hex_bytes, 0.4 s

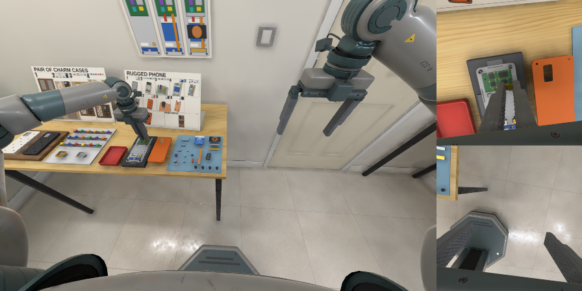R 255 293 320, 0 100 0, 100 0 -5, 128. L -370 522 513, 1 100 -1, 100 -1 -5, 14. Base. Camera 1382, 0 75 66, 100 0 0

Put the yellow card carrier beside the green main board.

80080080080080080000080D7E3838800800800E86800800800
